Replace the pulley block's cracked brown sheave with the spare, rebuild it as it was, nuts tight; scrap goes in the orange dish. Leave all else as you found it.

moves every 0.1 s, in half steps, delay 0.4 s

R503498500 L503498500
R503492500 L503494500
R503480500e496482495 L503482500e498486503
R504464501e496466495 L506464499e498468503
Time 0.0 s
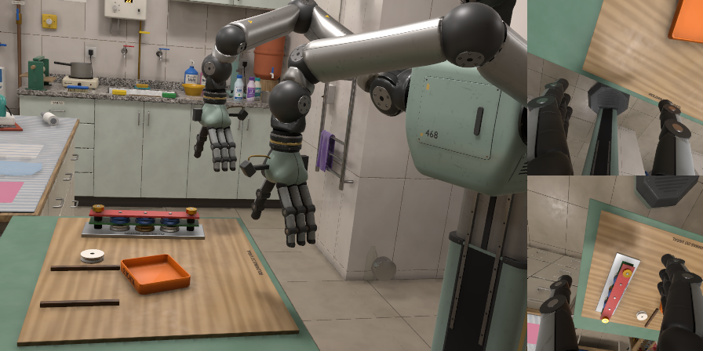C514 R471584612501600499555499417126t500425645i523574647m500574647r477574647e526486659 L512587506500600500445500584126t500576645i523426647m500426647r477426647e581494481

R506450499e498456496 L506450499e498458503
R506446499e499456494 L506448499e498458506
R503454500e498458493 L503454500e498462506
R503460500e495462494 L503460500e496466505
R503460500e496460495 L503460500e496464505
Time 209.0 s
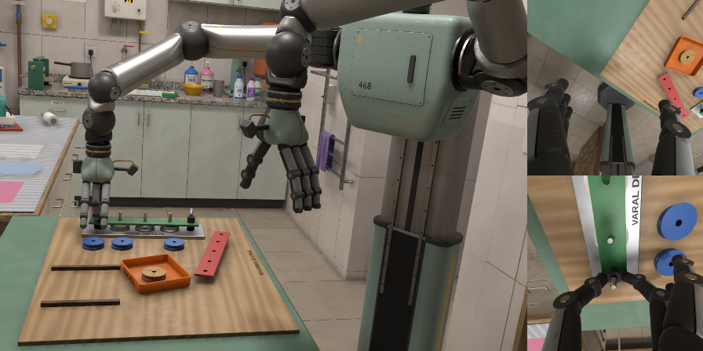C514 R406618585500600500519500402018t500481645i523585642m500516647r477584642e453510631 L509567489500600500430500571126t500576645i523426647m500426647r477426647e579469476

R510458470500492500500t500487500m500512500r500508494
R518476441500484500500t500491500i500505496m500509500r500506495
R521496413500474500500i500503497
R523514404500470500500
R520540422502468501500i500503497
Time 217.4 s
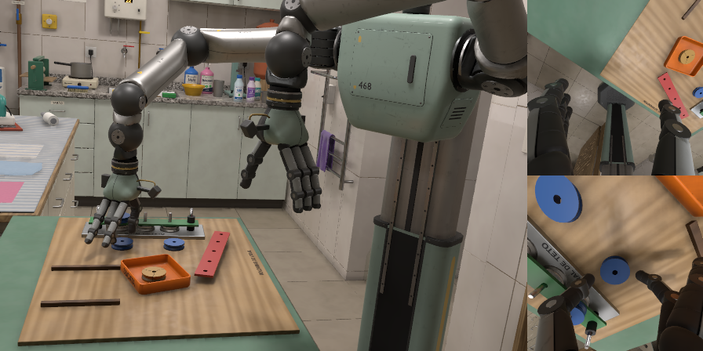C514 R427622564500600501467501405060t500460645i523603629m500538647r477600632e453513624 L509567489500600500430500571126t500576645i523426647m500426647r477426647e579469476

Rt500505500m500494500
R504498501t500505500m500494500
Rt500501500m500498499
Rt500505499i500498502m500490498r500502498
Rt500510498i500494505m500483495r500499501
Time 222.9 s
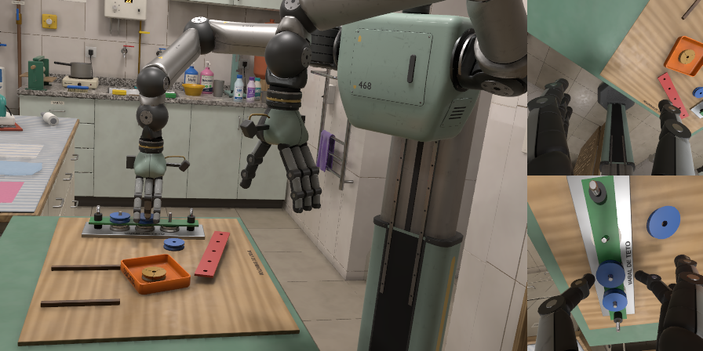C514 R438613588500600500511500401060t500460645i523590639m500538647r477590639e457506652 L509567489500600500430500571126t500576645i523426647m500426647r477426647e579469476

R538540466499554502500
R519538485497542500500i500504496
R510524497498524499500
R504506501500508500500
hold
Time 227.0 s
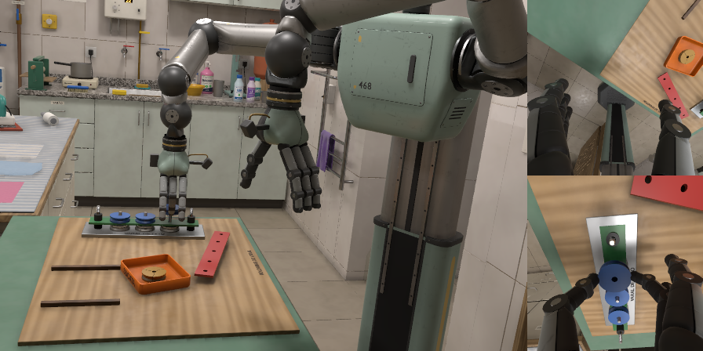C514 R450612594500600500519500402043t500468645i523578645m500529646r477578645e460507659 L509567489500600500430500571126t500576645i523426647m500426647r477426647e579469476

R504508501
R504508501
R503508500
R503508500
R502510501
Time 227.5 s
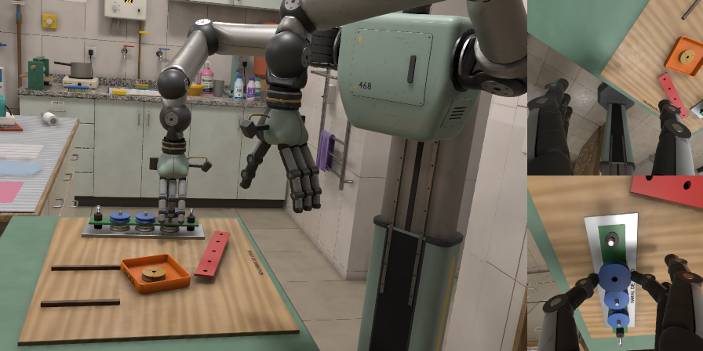C514 R450614594500600500519500402043t500468645i523578645m500529646r477578645e459507659 L509567489500600500430500571126t500576645i523426647m500426647r477426647e579469476

R502510501
R504508501
R504506501
R503502500
R503500500
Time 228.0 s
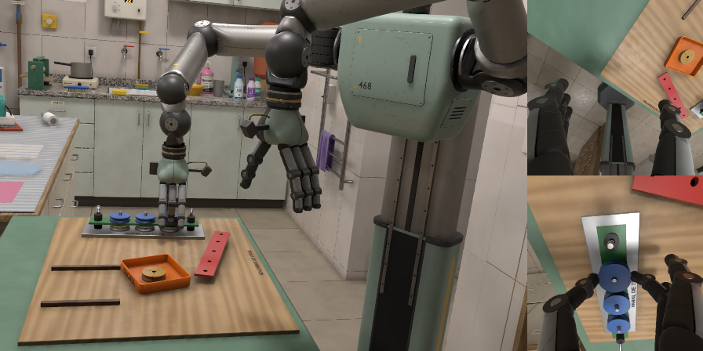C514 R450617594500600500519500402043t500468645i523578645m500529646r477578645e459508658 L509567489500600500430500571126t500576645i523426647m500426647r477426647e579469476

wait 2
Rm500485496
Rt500506501m500489499r500499500
Rt500488505i500498500m500504503r500498501
Rt500468504i500497501m500530504r500497501
Rt500460499i500497501m500534502
Rt500466496m500536498r500498501
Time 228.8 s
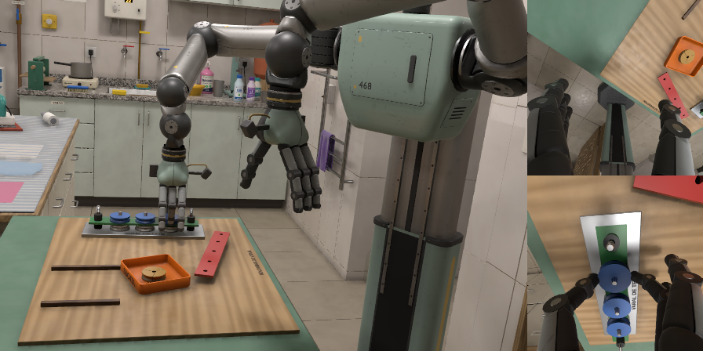C514 R450618594500600500519500402044t500468645i523578645m500529646r477578645e459509657 L509567489500600500430500571126t500576645i523426647m500426647r477426647e578469476

Rt500481496m500523496
Rt500491497
Rt500494498m500506498
R503496500t500499499i500498500m500501499r500498500
R503486500t500503499i500494500m500496499r500494500
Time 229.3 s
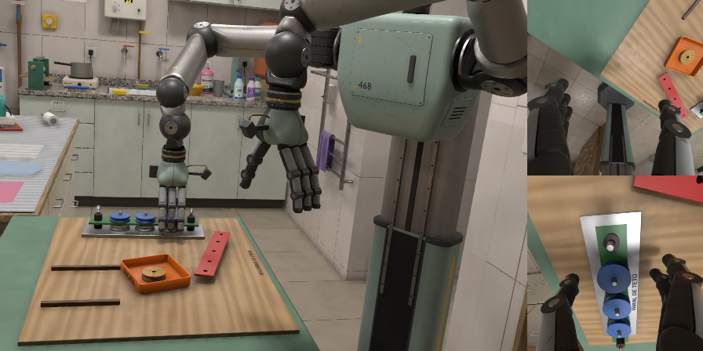C514 R450619594500600500519500402115t500431647i523575646m500565649r477575646e459509657 L509567489500600500430500571126t500576645i523426647m500426647r477426647e578469476

R506474499500498500500t500508500i500491500m500492500r500491500
R518466486500482500500t500510500i500490500m500490500r500490500
R534464468500466500500t500510500i500490500m500490500r500490500e490484477
R552474449500450500500t500508500i500490500m500490500r500490500e484486452
R564486436500438500500t500507499i500489499m500490499r500489499e478490433
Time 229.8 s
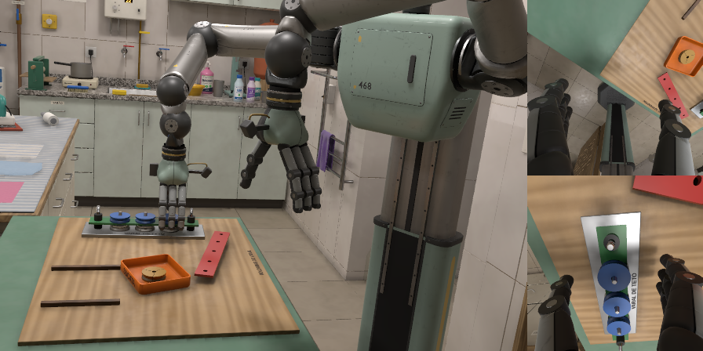C514 R450617594500600500519500402124t500428645i523570647m500570647r477570647e459509658 L509567489500600500430500571126t500576645i523426647m500426647r477426647e579469476

R571494431500434500500t500506500i500489500m500490500r500489500e478494423
R572498429500432500500t500506499i500489500m500489500r500489500e480498414
R571500431500432500500t500507499i500489500m500489500r500489500e485500405
R568504434500434500500t500508499i500488500m500489500r500489500e490500404
R561518443500434500500t500509500i500490500m500489500r500490500
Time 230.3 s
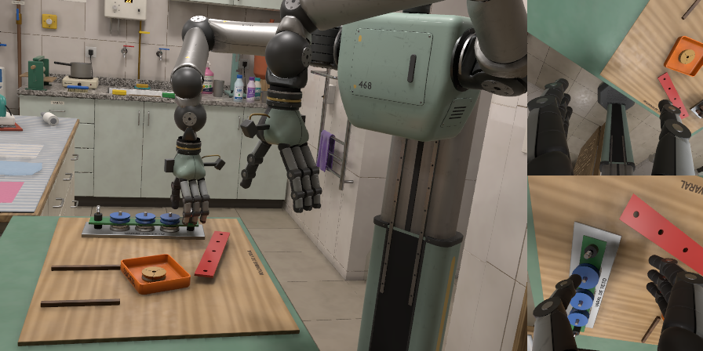C514 R462611582500600500557500418096t500440646i523554646m500555647r477554647e456505650 L509567489500600500430500571126t500576645i523426647m500426647r477426647e579469476

R550532455500434500500t500509500i500495500m500495500r500495500
R530536470500444500500t500510500i500496500m500495500r500496500
R514532488500458500500t500510500
R504518498499476502500t500499500i500499500m500499500r500499500
Rt500503500i500496500m500496500r500496500
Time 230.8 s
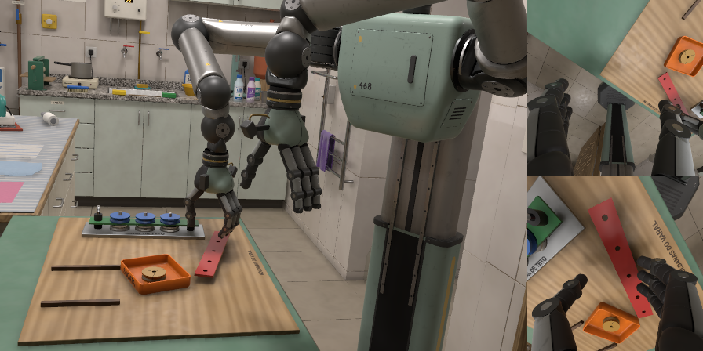C514 R479614565500600500595500468072t500450645i523539647m500539647r477539647e453506626 L509567489500600500430500571126t500576645i523426647m500426647r477426647e578469476

R503500502t500502500i500499500m500499500r500499500
Rt500505500
R503498500t500501500
Rt500505500i500498500m500498500r500498500
R503504502t500503500i500497500m500496500r500497500
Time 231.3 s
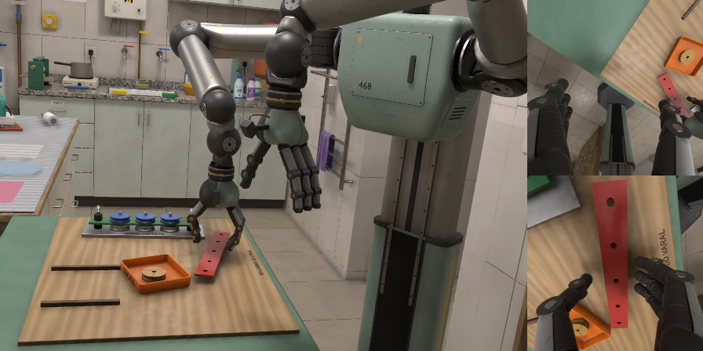C514 R482620562500600500600500494061t500457645i523536647m500536647r477536647e453509619 L509567489500600500430500571126t500576645i523426647m500426647r477426647e578469476

R506518505t500505500i500495500m500495500r500495500
R506522505t500505500i500495500m500494500r500495500
R503514502t500505500i500495500m500494500r500495500
R502506501t500505500i500495500m500494500r500495500
Rt500505500i500495500m500494500r500495500
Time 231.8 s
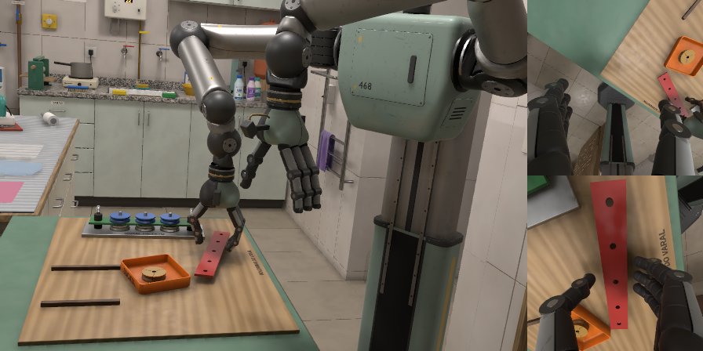C514 R482621562500600500600500494054t500462645i523534647m500533647r477534647e453509619 L509567489500600500430500571126t500576645i523426647m500426647r477426647e578469476

Rt500505500i500495500m500494500r500495500
Rt500506500i500495500m500494500r500495500
Rt500502500i500495500m500499500r500495500
Rt500500499i500495500r500495500
R503496500t500504499i500499500m500497499r500499500
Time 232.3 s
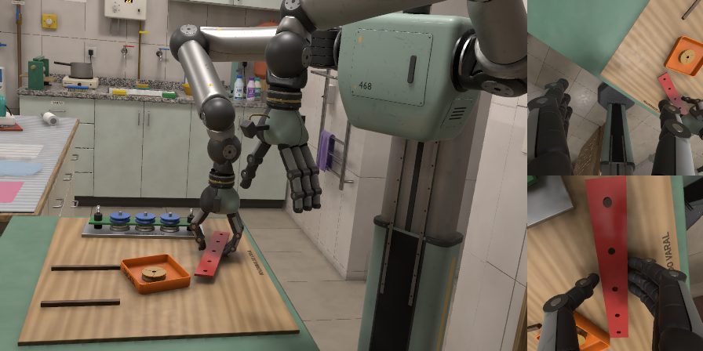C514 R483624562500600500600500494040t500468645i523527647m500525647r477527647e453512618 L509567489500600500430500571126t500576645i523426647m500426647r477426647e578469476

R503494500t500509498i500498499m500494498r500498499
R498472503500512500500t500514497i500497498m500493498r500496498e499482504
R490440507500532500500i500495498m500493498r500495498e496464522
R465426519500552500500e495462549
R432436536500570500500e498470574 Le495502504
R406456547498580499500e505480582
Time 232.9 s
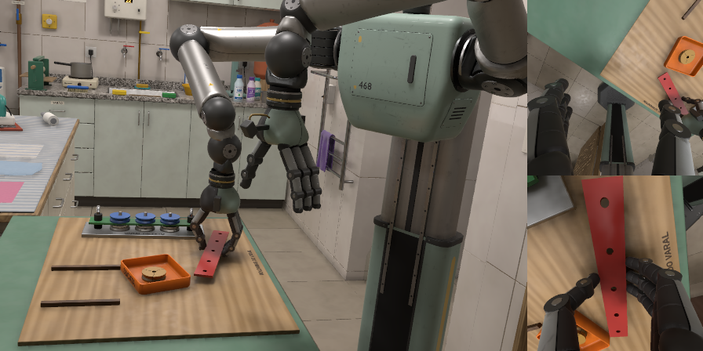C514 R483623562500600500600500494037t500469645i523524647m500523647r477524647e453512618 L509567489500600500430500571126t500576645i523426647m500426647r477426647e578469476

R396476551498582499500
R391488553500584500500
R400494549500582500500
R417498540502574501500
R440506529502562501500
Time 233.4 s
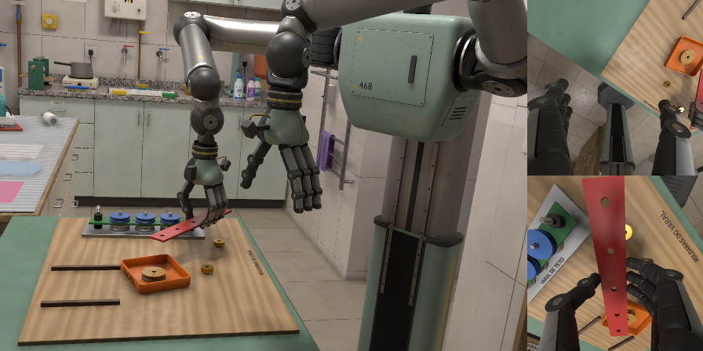C514 R468609569500600500584500445035t500470645i523524646m500523647r477523647e453503634 L509567489500600500430500571126t500576645i523426647m500426647r477426647e578469477

R467510517500542503500
R490504507499518502500
R499498502
hold
hold
